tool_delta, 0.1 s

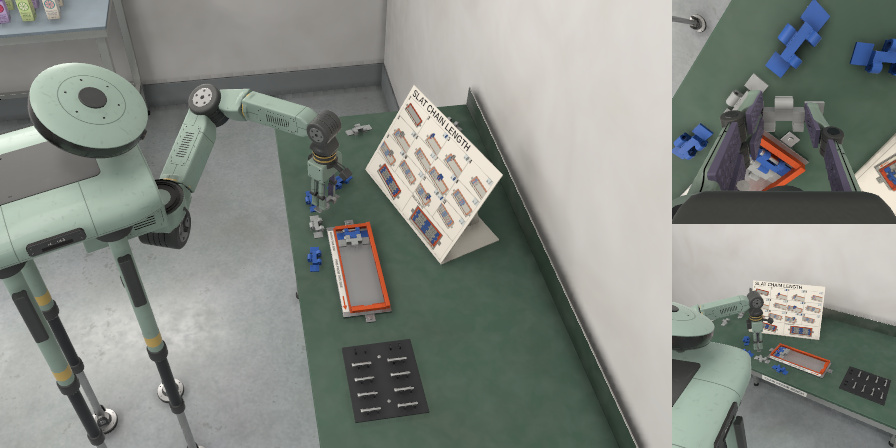R -37 1399 1417, 0 100 0, 63 0 78, 42. Base. Camera 2349, 0 73 68, 100 1 0

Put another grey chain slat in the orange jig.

R472487500500500452492 B500500500
